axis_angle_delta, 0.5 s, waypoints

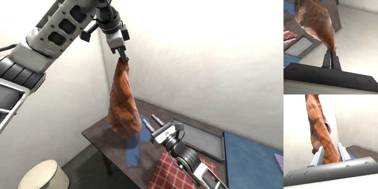R 478 56 1059, 66 74 14, 75 -66 0, 44. L 534 182 1334, 63 -2 -78, 72 39 57, 4. Base. Head 12 28. Camera 129 19 1384, 86 18 -47, 21 -98 0

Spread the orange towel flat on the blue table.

right position: 0.0 -0.1 0.0
left position: 0.0 0.0 0.0; rotation: -0.50 -0.14 0.86 0.2; gripper: 0.0
base: 0.0 0.0 0.0
head: 0.1 0.6
